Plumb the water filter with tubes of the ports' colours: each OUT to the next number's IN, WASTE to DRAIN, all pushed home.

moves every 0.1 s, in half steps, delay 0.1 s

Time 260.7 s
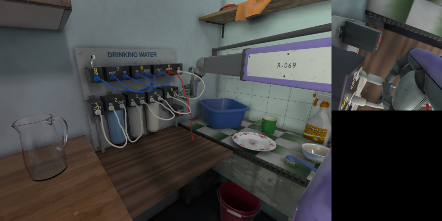C518 R515553476411543481540590517000t518540603i519555604m507533570r492528564l483531556e553506453

R492498512
R490498513
R489500515
R491500515
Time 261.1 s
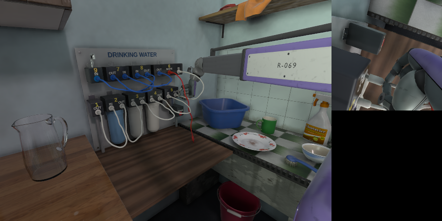C518 R514553478412543481540590517000t518540603i519555604m507533570r492528564l483531556e552507455

R488500516
R488500516
hold
hold
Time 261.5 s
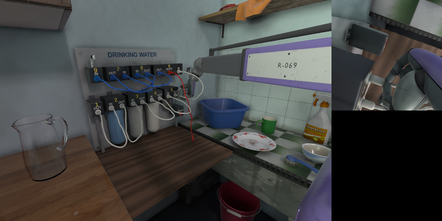C518 R513553479411543481540590517000t517540603i519555604m507533570r492528564l483531556e551507456

R495500506
R499500502
R503498499500500500500
R504498495
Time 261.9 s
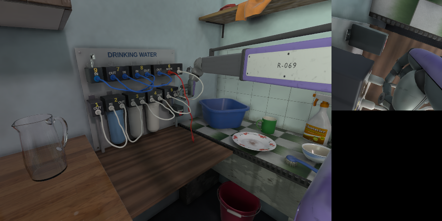C518 R513553479411542482540590517000t518540603i519555604m507533570r492528564l483531556e552507455

R504498495
hold
Rt503519485i505481483m500500499l501500500
Rt502515489i504484487m500499498r500500497l501500498
Rt502511493i503488491
Rt501509494i502490492m500499500r500500499l500500501
Rt501502498i501498497m500500503r500500504l501499505
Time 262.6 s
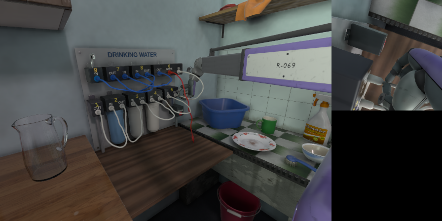C518 R513553479411543482540590517000t518539603i519555604m507532569r492528562l483531554e552506455

Rt500492500i499508500m500502511r499501509l500501514
Rt500490502i498512502m499504517r499503513l499500510
Rt500488502i497513502l499501507
Rt500494501i499507501m500503508
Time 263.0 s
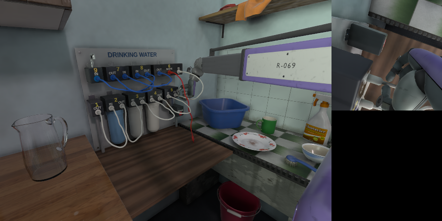C518 R514553479411543482540590517003t518531604i519564605m506534582r492530574l482531565e552506455

Rt500498499i499502500r500501503l500501505
Rm500501501
Ri500499500r500500501
hold
R509492500
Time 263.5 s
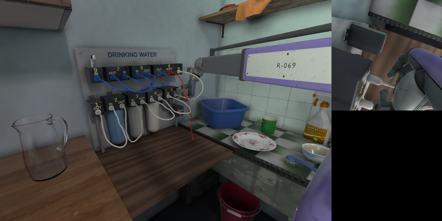C518 R514553479411543482540590517010t518528604i518568605m506536587r491531579l482532570e552506455

R525486503
R546490502499504502500
R560504495495510506500
R564524481490520511500
